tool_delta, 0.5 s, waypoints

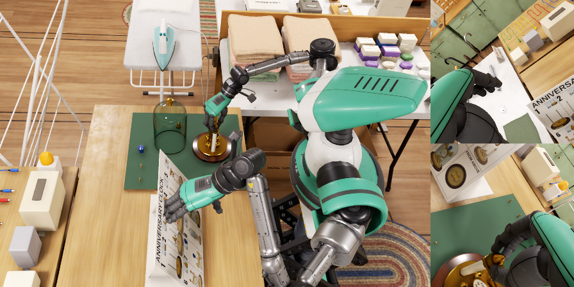R 84 1149 1153, 0 100 0, -81 0 -59, 13, tips 14 31 124, 25 60 126, 6 58 125, -10 42 56, -22 41 51. L 13 845 563, 0 100 0, 100 0 4, 96, tips 15 12 123, 21 -106 124, 4 -106 125, -13 -107 122, -28 -104 102. Base. Camera 1336, 5 73 68, 100 -7 0

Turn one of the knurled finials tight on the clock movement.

R502498500500499541503t500498500i500501500m500501500r500500501l500500501 L500501500500500500500 B500500500
